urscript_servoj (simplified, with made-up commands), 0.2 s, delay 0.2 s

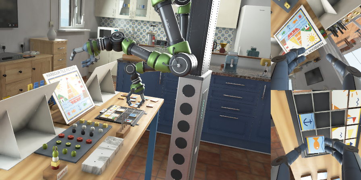R joints -24 -17 98 10 -114 17, 269 -120 66, 10 2 -99, 98 14 10, 44, tips 0 -32 145, 12 29 146, -12 29 146. L joints -3 -35 141 -51 -46 -89, 432 263 367, 75 -3 -66, 39 82 42, 53, tips 0 36 145, 12 -35 147, -12 -34 146. Torso joints 813. Base. Camera -377 1320 588, 40 -88 -26, -90 -43 9
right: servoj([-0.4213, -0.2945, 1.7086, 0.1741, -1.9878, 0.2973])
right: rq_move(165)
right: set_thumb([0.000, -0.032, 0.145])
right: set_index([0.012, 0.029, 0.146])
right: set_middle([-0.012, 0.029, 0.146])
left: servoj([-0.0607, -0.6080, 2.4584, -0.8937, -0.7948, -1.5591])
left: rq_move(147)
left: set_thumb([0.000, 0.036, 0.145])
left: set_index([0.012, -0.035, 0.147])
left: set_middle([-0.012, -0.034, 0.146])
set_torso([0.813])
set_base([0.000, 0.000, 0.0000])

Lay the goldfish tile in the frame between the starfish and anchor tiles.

right: servoj([-0.7365, -0.1176, 1.4682, 0.4152, -1.9691, 0.6168])
right: rq_move(194)
right: set_thumb([0.000, -0.028, 0.145])
right: set_index([0.012, 0.026, 0.145])
right: set_middle([-0.012, 0.026, 0.146])
left: servoj([-0.0610, -0.6089, 2.4588, -0.8942, -0.7942, -1.5582])
left: rq_move(146)
left: set_index([0.012, -0.036, 0.146])
set_base([0.000, 0.000, -0.0005])
